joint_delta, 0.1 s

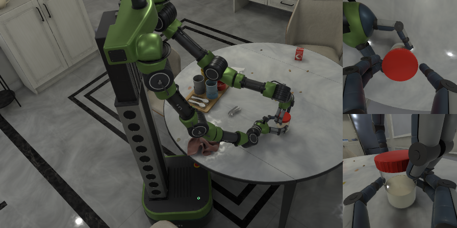R joints -12 14 42 116 -49 -37, 663 -13 805, 96 25 -12, 25 -97 0, 62, tips 0 -40 145, 12 39 146, -12 39 146. L joints -28 41 44 -39 -78 -97, 669 -11 856, -1 0 -100, 66 75 -1, 84, tips 0 51 145, 12 -49 147, -12 -50 147. Torso joints 665. Base. Camera 277 -1228 2188, -12 70 -71, 99 2 -15

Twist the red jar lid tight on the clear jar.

R500500500500500500485t500520496i500482497m500482497 L497577356493434684488t500491500i500508500m500508500 B500500500
